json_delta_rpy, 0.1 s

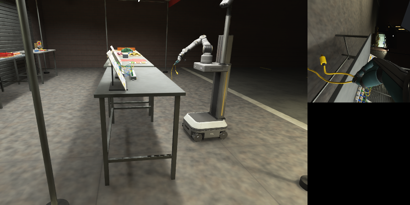R 424 -93 914, 69 -18 -71, 25 97 0, 0, tips 13 36 104, 15 44 106, 5 38 52. Base. Camera 1206 2196 1203, -22 -93 -31, -97 22 2

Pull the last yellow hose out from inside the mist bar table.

{}
